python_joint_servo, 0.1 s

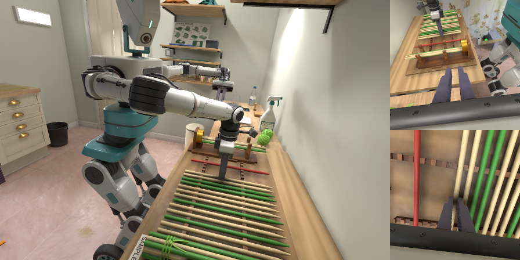R joints 96 36 -108 88 -84 75 -129, 512 -195 37, 0 0 -100, -1 -100 0, 11. L joints 104 75 -104 87 -32 81 -84, 441 282 217, -2 -82 -58, -100 2 0, 16. Torso joints 304. Base. Camera 495 -810 467, -16 91 -38, 98 20 8
right.servo_j([1.676, 0.623, -1.894, 1.531, -1.471, 1.315, -2.253])
right.gripper.move(0.011)
left.servo_j([1.808, 1.305, -1.810, 1.519, -0.559, 1.419, -1.470])
left.gripper.move(0.016)
torso.move(0.304)
base.move(0.000, 0.000, 0.000)

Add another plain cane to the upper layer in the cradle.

right.gripper.move(0.008)
